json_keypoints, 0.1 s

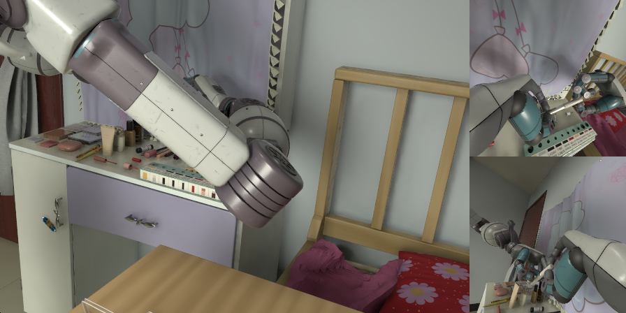R 644 -75 234, 5 86 -51, 42 45 79, 0, tips 24 43 132, 27 70 135, 9 55 79. L 643 -17 190, -6 -76 -64, -100 7 0, 0, tips 25 -44 134, 28 -69 136, 9 -56 78. Base. Camera -440 -879 551, 82 46 -33, 51 -86 8
{"right": {"points": [638.3, -177.9, 295.9, 639.7, -79.5, 226.6, 648.2, -70.5, 242.3], "thumb": [24.1, 42.9, 132.3], "index": [27.2, 70.0, 134.7], "middle": [8.8, 55.1, 79.2]}, "left": {"points": [649.6, 74.1, 267.7, 632.8, -16.8, 190.5, 652.8, -18.2, 190.4], "thumb": [25.2, -43.5, 133.8], "index": [28.0, -69.4, 135.8], "middle": [8.8, -56.0, 78.0]}, "base": [0.0, 0.0, 0.000]}

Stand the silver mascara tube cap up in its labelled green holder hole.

{"right": {"points": [633.5, -177.5, 295.6, 634.9, -78.5, 227.0, 649.7, -72.0, 239.6], "thumb": [24.8, 50.3, 128.9], "index": [28.2, 62.2, 130.9], "middle": [8.8, 55.0, 79.1]}, "left": {"points": [649.5, 73.7, 267.9, 632.7, -17.1, 190.6, 652.7, -18.5, 190.5], "thumb": [26.2, -54.1, 128.7], "index": [29.7, -58.1, 128.6], "middle": [8.7, -56.0, 77.9]}, "base": [0.1, 0.0, 0.000]}
